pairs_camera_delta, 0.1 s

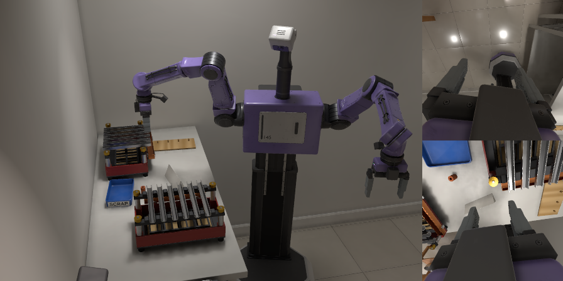R -289 -64 1935, 1 89 46, -19 -45 87, 60. L 569 172 1420, 1 89 46, -100 -3 7, 94. Base. Camera 1975, -1 -89 -46

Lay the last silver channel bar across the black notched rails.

done
